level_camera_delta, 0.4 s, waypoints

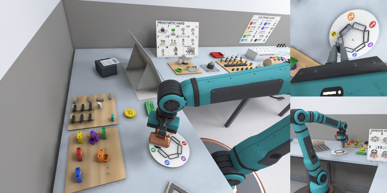R 110 515 351, 0 100 0, 97 0 -25, 11. Camera 1353, 7 65 76, 99 -10 0

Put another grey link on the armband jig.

R508518496499500500489
